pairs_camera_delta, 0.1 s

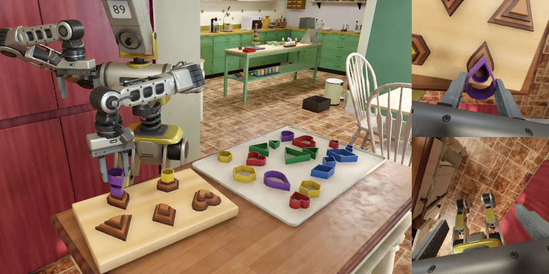R -420 -140 1052, -1 92 40, -99 -7 14, 110. L -245 101 848, 0 92 39, -86 20 -47, 45. Base. Camera 546, 1 -92 -40

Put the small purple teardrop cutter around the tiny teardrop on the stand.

R: position x=+0 y=+0 z=+0 | L: position x=+0 y=+12 z=+6 rotation rx=+0.0 ry=+1.5 rz=+0.7 grip=-3 | base forward=+0 left=+0 turn_left=+0.0
